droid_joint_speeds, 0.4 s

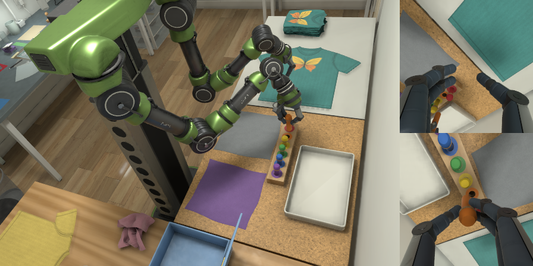R joints -48 25 95 -38 -101 -126, 487 133 157, 0 -1 -100, -94 34 0, 10, tips 0 -15 145, 12 13 147, -12 12 146. L joints 15 -2 139 -17 -99 -161, 411 342 182, 0 0 -100, 74 67 0, 34, tips 0 26 145, 12 -25 147, -12 -25 147. Torso joints 579. Camera 664 -714 1096, -39 56 -73, 91 37 -20

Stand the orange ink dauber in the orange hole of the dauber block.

[-0.04, -0.08, -0.24, 0.01, 0.24, 0.22, 1.00, 0.000, 0.000, 0.000, 0.000, 0.000, 0.000, 0.000, 0.000, 0.000, 0.00, 0.00, 0.00, 0.00, 0.00, 0.00, 0.73, 0.000, 0.000, 0.000, 0.000, 0.000, 0.000, 0.000, 0.000, 0.000, 0.000]
